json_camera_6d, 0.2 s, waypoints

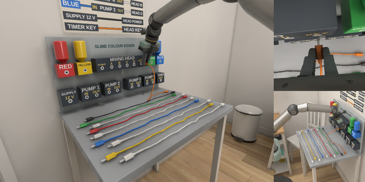R 48 -165 831, -21 79 58, 80 -20 56, 13. Camera 287, -4 -96 -28
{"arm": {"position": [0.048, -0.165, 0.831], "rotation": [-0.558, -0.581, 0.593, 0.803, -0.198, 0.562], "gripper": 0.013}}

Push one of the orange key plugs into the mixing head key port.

{"arm": {"position": [0.040, -0.168, 0.841], "rotation": [-0.558, -0.583, 0.591, 0.803, -0.199, 0.562], "gripper": 0.000}}
